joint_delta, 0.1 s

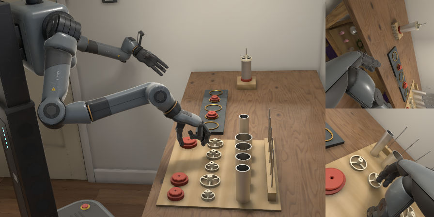R joints -33 24 28 119 26 -61 17, 316 -575 77, 0 -1 -100, 83 -55 1, 57, tips 17 10 124, 27 83 124, 6 83 125, -13 40 66. L joints 42 34 -49 38 -43 67 -161, 632 95 137, -33 -94 3, -68 26 68, 96, tips 17 13 122, 29 -106 123, 6 -107 125, -18 -107 121. Torso joints 680. Base. Camera -513 -1656 821, 50 76 -41, 81 -58 -8

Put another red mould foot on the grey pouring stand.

R459499551482547522472501t499500500i500500500m500500500r500500500
